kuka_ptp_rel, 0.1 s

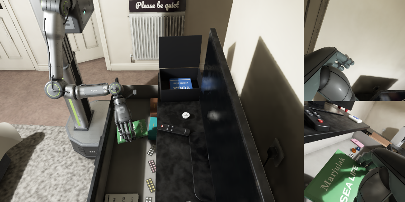R joints -9 31 104 -16 -79 88, 447 -600 878, 19 -17 -97, 21 -96 20, 114, tips 18 -18 144, 25 130 145, 4 131 146, -14 130 143, -32 119 124. L joints 89 27 85 60 -94 77, 702 62 1726, 2 -89 -45, -100 -1 -3, 114, tips 18 13 147, 25 -124 148, 5 -125 149, -15 -125 145, -33 -123 122. Torso joints 914. Camera 621 -1408 1898, -5 71 -70, 100 3 -3

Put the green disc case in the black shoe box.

R: PTP_REL {A1 -0.27, A2 0.17, A3 2.92, A4 -0.57, A5 0.74, A6 -2.36}
